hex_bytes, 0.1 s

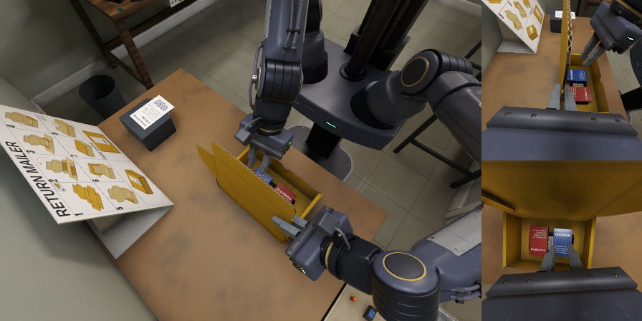R 33 521 260, -13 95 -28, -83 5 56, 23. L 74 477 117, -54 64 54, 71 0 70, 6. Base. Camera 643, -1 88 47, 100 2 0

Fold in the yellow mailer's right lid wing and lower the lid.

7E38CD7CF8338BD793E8A800800800800800800FF3800800800
